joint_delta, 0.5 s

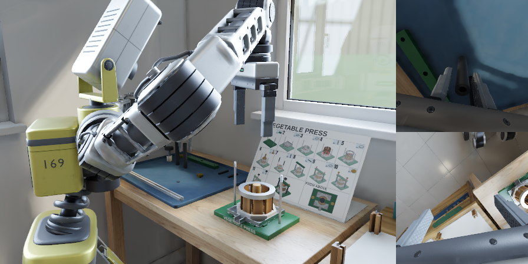R joints 147 62 -108 104 -55 115 -134, 330 -301 404, 0 0 -100, 0 100 0, 110. L joints 87 72 -96 53 -85 82 -122, 426 611 100, 0 0 -100, -97 22 0, 36. Torso joints 348. Base. Camera 42 -881 535, 28 93 -22, 96 -29 -2

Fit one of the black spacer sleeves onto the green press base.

R500501500500500500500500 L518504506506490521503464 B500500500
